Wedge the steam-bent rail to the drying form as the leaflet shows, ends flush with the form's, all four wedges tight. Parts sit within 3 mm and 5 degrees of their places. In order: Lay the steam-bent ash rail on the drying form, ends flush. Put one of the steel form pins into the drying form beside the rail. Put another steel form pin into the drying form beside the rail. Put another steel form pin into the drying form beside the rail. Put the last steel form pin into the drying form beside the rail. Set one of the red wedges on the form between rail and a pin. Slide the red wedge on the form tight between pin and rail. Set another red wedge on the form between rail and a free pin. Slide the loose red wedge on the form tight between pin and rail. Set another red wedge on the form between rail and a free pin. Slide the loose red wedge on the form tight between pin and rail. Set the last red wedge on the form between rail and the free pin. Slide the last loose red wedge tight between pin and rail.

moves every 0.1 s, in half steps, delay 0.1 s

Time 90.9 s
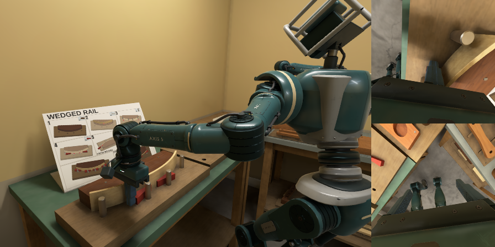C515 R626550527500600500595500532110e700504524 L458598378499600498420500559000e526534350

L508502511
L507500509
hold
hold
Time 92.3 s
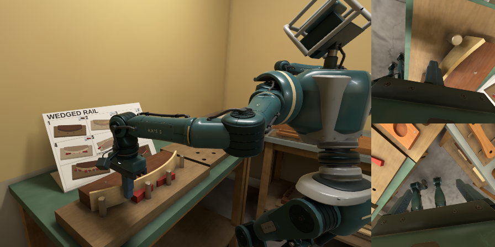C515 R626550527500600500595500532110e700504524 L457589377499600499421500561000e526532350

L546454564500554498540e507492495
L557478582500568498540e506502497
L563492591500574500540
L565500591500574500539
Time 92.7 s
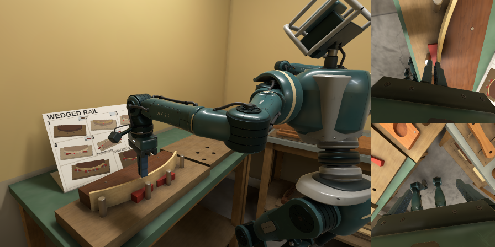C515 R626550527500600500595500532110e700504524 L467580392499600499452501588012e528529349

L565502591500574498500
L565502591500576498500e474502516
L563502591500576500500e469506521
Re500508502 L563500591502574500500
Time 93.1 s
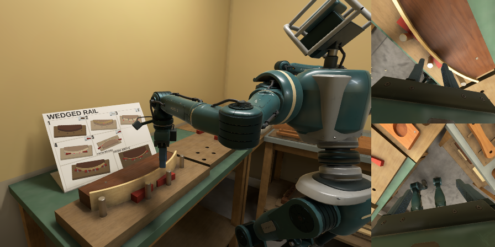C515 R626550527500600500595500532110e700504524 L479580409500600499499501600043e524528351

L563500589502574498500
L565500591500574498500
L565500591500574500500
L563500591500574500500
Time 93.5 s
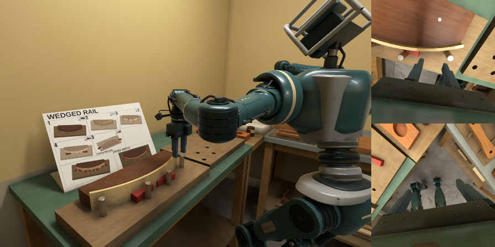C515 R626550527500600500595500532110e700505525 L494580432500600499558501581046e514527358

L563500589502574498500
L563500589502574498500
L563500589500574500500
L563500591500574500500
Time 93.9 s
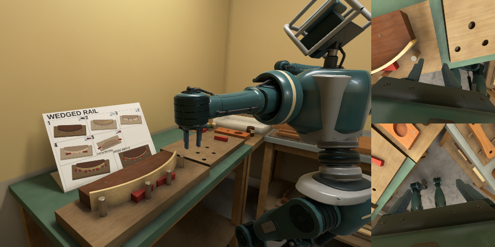C515 R626550527500600500595500532110e700505525 L507581451500600499593500538046e500524374

L563500591502574500500
L563500589502574500500
L563498589502574500500
Re502500500 L563500591500574500500e488484629
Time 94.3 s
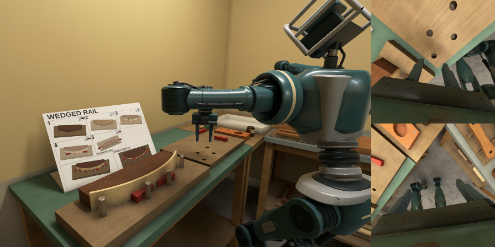C515 R626550527500600500595500532110e700505525 L521581471500600500598500482046e490522400

L563500591500572500500
L563498591502574500500
L565500591502574498500
L563500589502574500500
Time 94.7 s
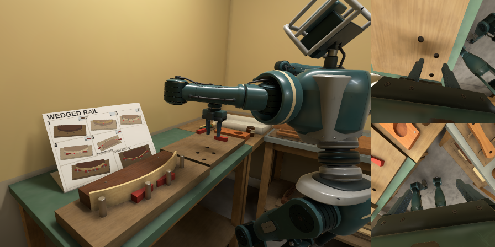C515 R626550527500600500595500532110e700505525 L535581491500600500574500433046e489519428

L563500589502574500500e537492606
L563500589502574500500e546492602
L563500591502574500500e551496595
L560508586502574500500e554504585
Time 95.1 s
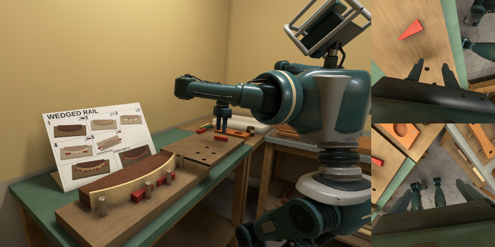C515 R626550527500600500595500532110e700505525 L548581510501600500527500404046e497518452

L552518577502570500500
L542532562502562500500
L529538546502552500500
L516536528502538500500
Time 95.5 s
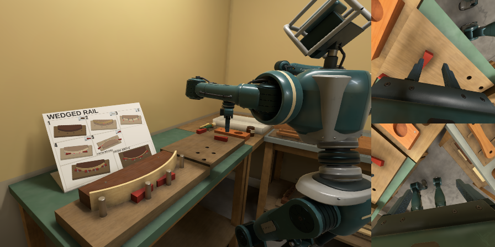C515 R626550527500600500595500532110e700505525 L559586526501600500478500402046e509520469

L508526515502522502500
L503514506502510500500
hold
hold
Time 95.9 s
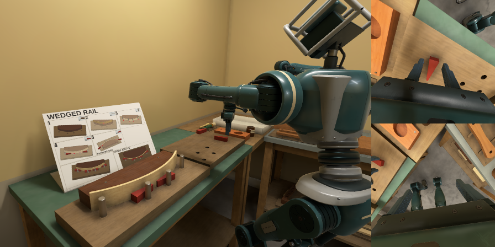C515 R626550527500600500595500532110e700505525 L561591529501600500463501407046e512524472

hold
hold
L496516499500496502500
L491532497498492502500
L491542497498492502500
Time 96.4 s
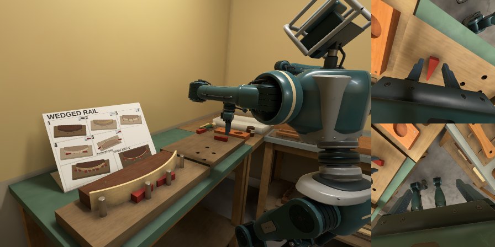C515 R626550527500600500595500532110e700505525 L560592529501600501465501406046e512524472

L496542499500494502500e505516503
L498536500e505512503
L500524500e502508502
L500512500
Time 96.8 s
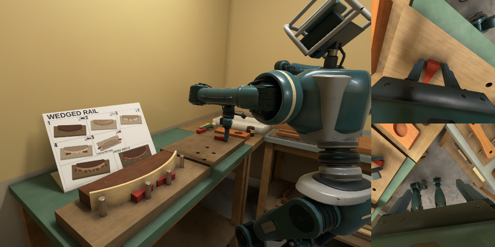C515 R626550527500600500595500532110e700505525 L559600528499600500469500405046e513528472

hold
hold
L500500500500500500460
L500500500500500500460
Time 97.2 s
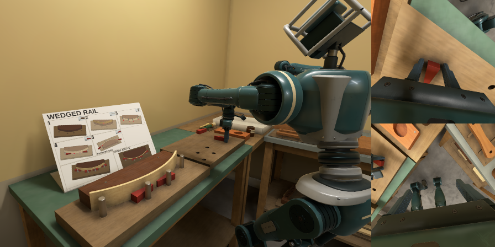C515 R626550527500600500595500532110e700505525 L559602528499600500469500405046e513528472

L500500500500500500460
L500500500500500500465
hold
hold
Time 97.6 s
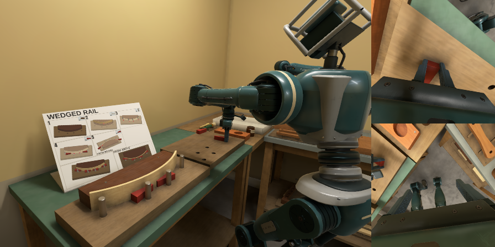C515 R626550527500600500595500532110e700505525 L559602528499600500469500405029e513528472

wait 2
L500474500
L500446500
L495422495500496500500
L485414484498490500500
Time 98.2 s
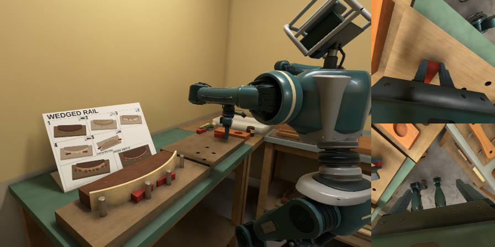C515 R626550527500600500595500532110e700505525 L559596528499600501469500405029e512526472

L464426461498474500500e461462458
L439448435500454498500e443466430
L422476415500440498500
L415494406498434500500
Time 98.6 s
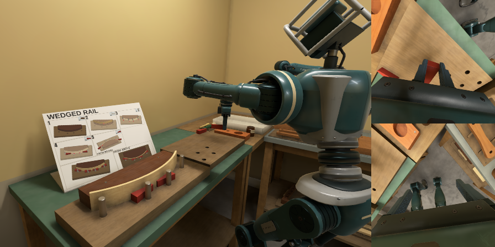C515 R626550527500600500595500532110e700505525 L552581520500600501488501401029e504518463

L412502404498432500500
L410504403498432500500
L410504401500430500500
L410504403500430500500
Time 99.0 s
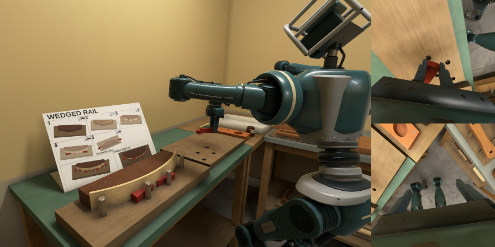C515 R626550527500600500595500532110e700505525 L533580500500600500537500407029e491518438

L410504403498432498500
L410504403498432498500
L413504406498432500500
L415502408498434500500
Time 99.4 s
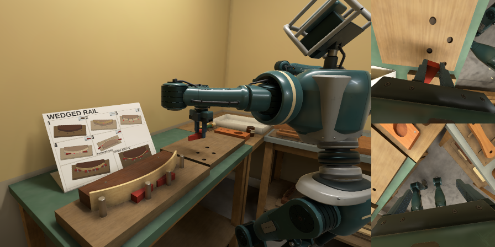C515 R626550527500600500595500532110e700505525 L516580481500600500574500432029e488521409

L427502420500444500500
L441502436500454500500
L459502456498468502500
L474500474498482502500
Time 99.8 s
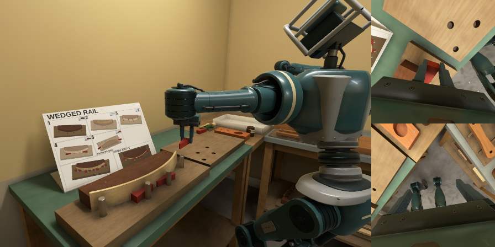C515 R626550527500600500595500532110e700505525 L498581461500600500597500475029e494523387

L488500488500492500500
Re500498500 Le501508496
hold
hold
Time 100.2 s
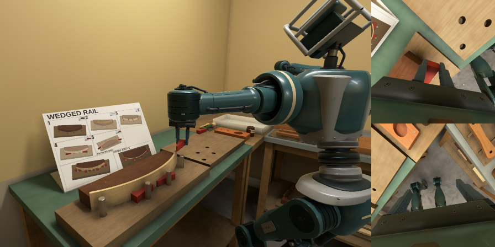C515 R626550527500600500595500532110e700505525 L495581458500600500599500484029e495524383

hold
hold
L500524500
L500548500
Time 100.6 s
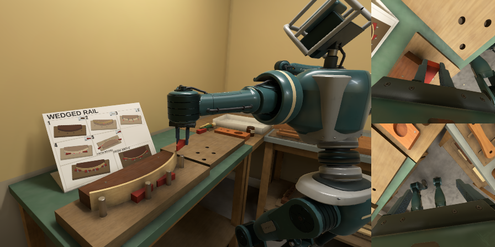C515 R626550527500600500595500532110e700505525 L495581458500600500599500484029e495524383

L500556500
L500550500
L500546500
L499542496
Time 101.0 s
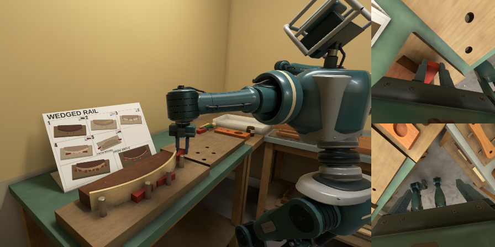C515 R626550527500600500595500532110e700505525 L495593458500600499599500484029e495523384

L498532488
L496518484
L496508488
L499502496498500500510
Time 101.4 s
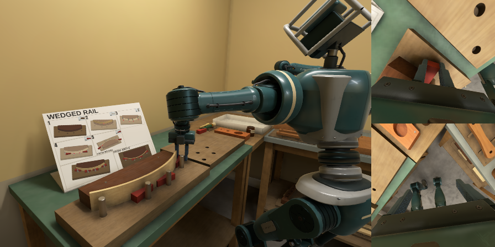C515 R626550527500600500595500532110e700505525 L494599455500600500599500484029e495523384

L500498500498500500506
hold
L500500500
L500500502
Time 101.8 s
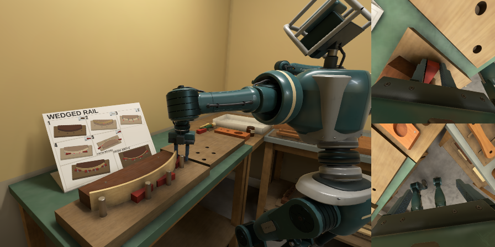C515 R626550527500600500595500532110e700505525 L494599455500600499599500483035e495523384

L502500514
L504498528
L504500528
L503500522
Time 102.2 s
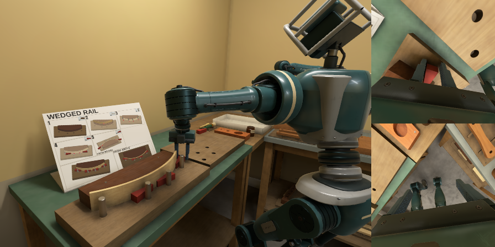C515 R626550527500600500595500532110e700505525 L495598459500600499599500483035e494523387

L502500512
hold
hold
L500500500500500500479
hold
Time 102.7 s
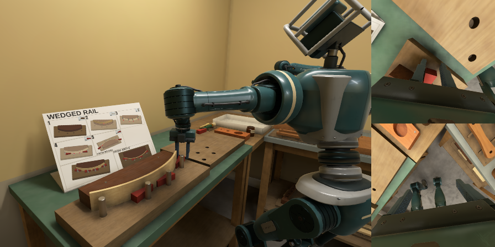C515 R626550527500600500595500532110e700505525 L495599461500600499599500484035e493523390

hold
hold
hold
hold
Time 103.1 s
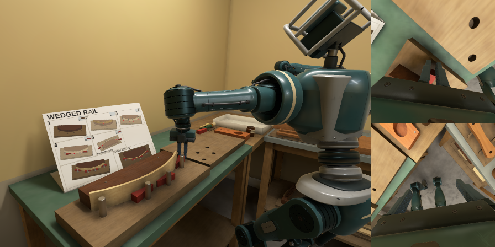C515 R626550527500600500595500532110e700505525 L495599461500600499599500484014e493523390

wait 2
L502500490500510500486
L503500479500520500500
L502500475500520500500
L501500480500514500500
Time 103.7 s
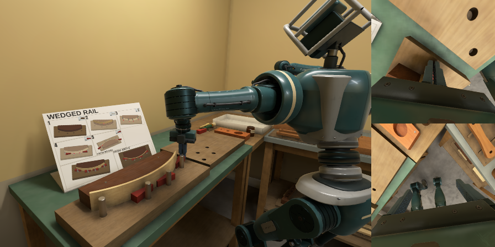C515 R626550527500600500595500532110e700505525 L496598458500600499597500475000e494523387

L498502484500508500500
L496502486
L496502484
L498502486
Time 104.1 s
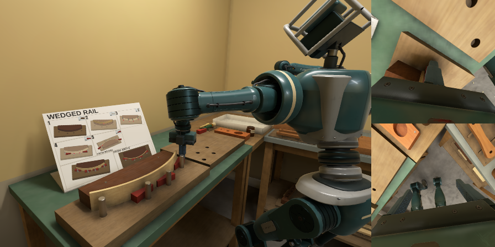C515 R626550527500600500595500532110e700505525 L495599455500600499595500470000e495523384

L499500492
hold
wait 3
L497502492
L496502490
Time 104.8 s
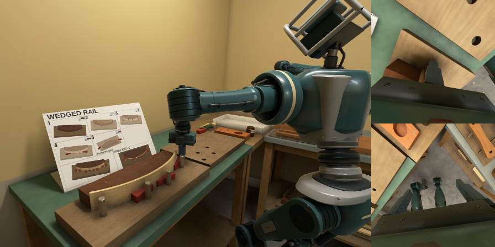C515 R626550527500600500595500532110e700505525 L495599454500600500595500469000e496523382

L496502488
hold
hold
hold
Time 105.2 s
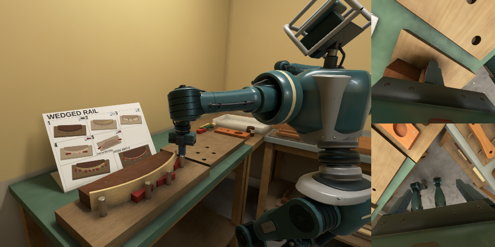C515 R626550527500600500595500532110e700505525 L495599454500600500595500469000e496523381

hold
L500502502
L504500514
L507488519
L507470519
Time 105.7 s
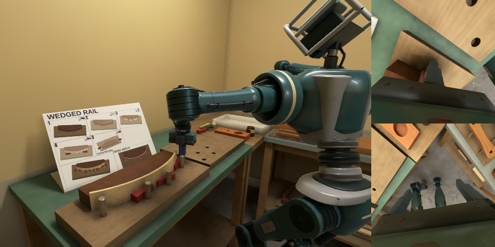C515 R626550527500600500595500532110e700505525 L495599455500600499595500470000e495523383

L504440516500498500500
L502420516500492500500
L506428540500470500500
L510452567498448500540
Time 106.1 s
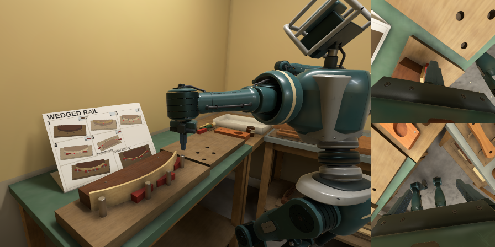C515 R626550527500600500595500532110e700505525 L496585459500600499597500475000e495523385

L512478589498434500540
L513496595500428500540
Re500502500 L513502597500426500534e483488602
L513504595500426500500e491484601
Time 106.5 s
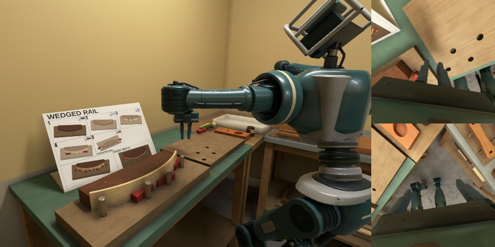C515 R626550527500600500595500532110e700505525 L499581478500600498597500524025e489522403

L513502597500424502500
L515504595500426500500
L515504597500426500500
L513504597500426502500
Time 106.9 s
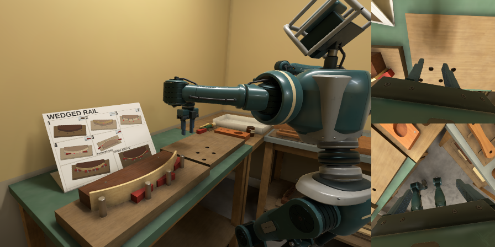C515 R626550527500600500595500532110e700505525 L502582499500600497570502571046e489519425

L513504597500426502500
L513504595500426502500e533494592
L515504597500426502500
L513504597502426502500
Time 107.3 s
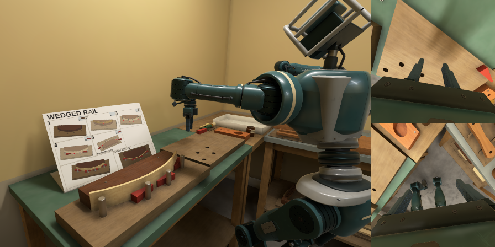C515 R626550527500600500595500532110e700505525 L504583520500600497522503598046e494519445

L512516587502426502500
L510528577500428502500
L510536561500438502500
L507538545500450502500
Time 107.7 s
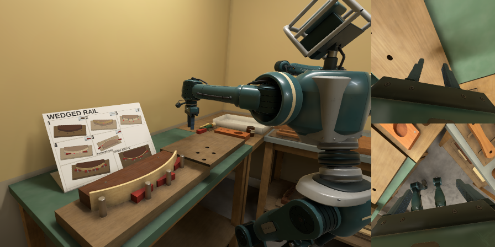C515 R626550527500600500595500532110e700505524 L507587538501600497469503595046e505521464

L502532528502464502500
L500524514502478500500
L499512506500490500500
hold
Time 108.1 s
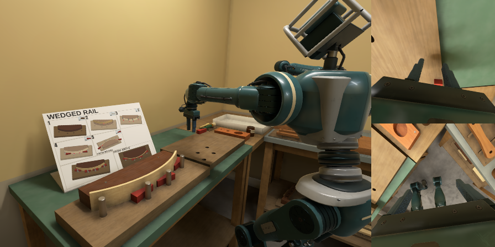C515 R626550527500600500595500532110e700506524 L508593544501600497447503585046e511526471

hold
hold
hold
B503495500
B509487500
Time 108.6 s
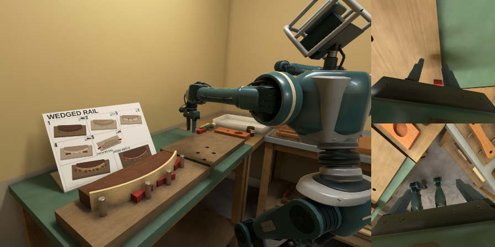C515 R626550527500600500595500532110e700506524 L508594544501600497447503585046e512526472

B514479500
B518474500
B520471500
B519472500
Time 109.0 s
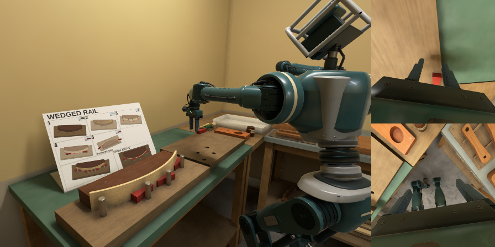C515 R632550535500600500595500532110e706506532 L513593551501600497447503585046e517526479

B516476500
B511483500
B506491500
hold
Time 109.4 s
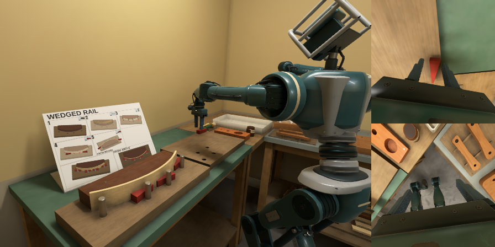C515 R639550545500600500595500532110e713506542 L521594561500600497447503585046e525526489

hold
hold
hold
hold
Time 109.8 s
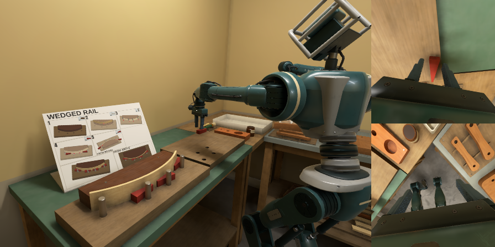C515 R640550545500600500595500532110e714506543 L521593562501600497447503585046e525526490

L503496504502500500500
L503492508
L501492506502500500500
hold
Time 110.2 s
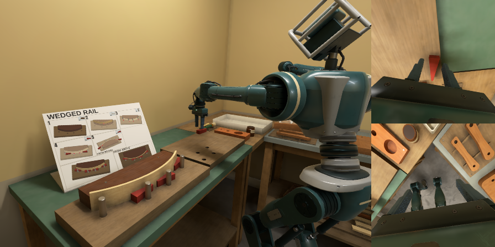C515 R640550545500600500595500532110e714506543 L522593563501600498447502585046e525526490

L500500500
hold
hold
L497514496
L493530493500502502500
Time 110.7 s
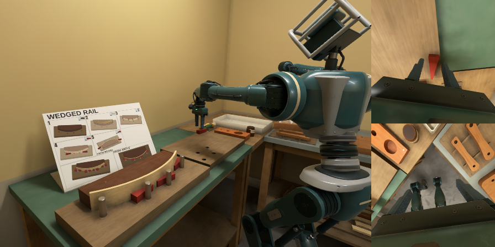C515 R640550545500600500595500532110e714506543 L522592563501600498447502585046e525526490

L493538495
L496538499
L500532500
L500522500
